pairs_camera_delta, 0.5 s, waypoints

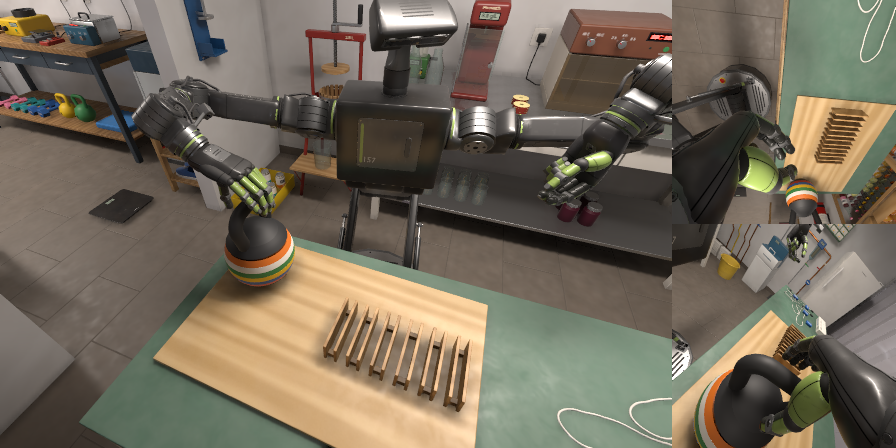R -180 -42 679, 18 79 58, 94 3 -34, 83, tips 15 -2 124, 21 96 125, 4 96 125, -12 96 122, -27 96 106. L 377 -58 578, -88 48 -3, -28 -57 -77, 12, tips 15 -33 124, 24 -61 126, 7 -61 125, -10 -40 66, -22 -40 59. Base. Camera 637, -1 -74 -67

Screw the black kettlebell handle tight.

R: position x=-10 y=-11 z=-8 rotation rx=-4.6 ry=+10.8 rz=-9.8 grip=-1 thumb thumb_x=+0 thumb_y=+0 thumb_z=-1 index index_x=+0 index_y=+0 index_z=+0 middle middle_x=+0 middle_y=-1 middle_z=+0 ring ring_x=+0 ring_y=+0 ring_z=+0 little little_x=+0 little_y=+0 little_z=+0 | L: grip=+1 thumb thumb_x=+0 thumb_y=+0 thumb_z=+0 index index_x=+1 index_y=+0 index_z=+0 middle middle_x=-1 middle_y=+0 middle_z=+0 ring ring_x=+0 ring_y=+0 ring_z=+0 little little_x=+0 little_y=+0 little_z=+0 | base forward=+0 left=+0 turn_left=+0.0
